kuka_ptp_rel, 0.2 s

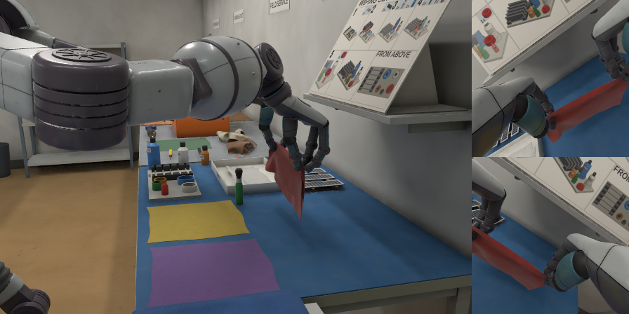R joints 97 46 -76 99 50 -69 54, 827 -180 190, 0 1 -100, 100 4 0, 0, tips 21 47 154, 30 66 156, 6 64 155. L joints 92 28 -70 97 38 -84 64, 816 17 188, 0 0 -100, -100 -3 0, 0, tips 22 -47 152, 29 -66 154, 6 -67 154. Torso joints 469. Base. Camera 512 -1118 455, 16 96 -25, 99 -17 -2

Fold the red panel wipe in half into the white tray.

R: PTP_REL {A1 0.25, A2 -2.96, A3 -0.45, A4 0.11, A5 -1.42, A6 -1.85, A7 2.55}
L: PTP_REL {A1 -0.50, A2 3.67, A3 0.67, A4 1.73, A5 1.08, A6 1.27, A7 -1.41}
L: GRIP(0.2)
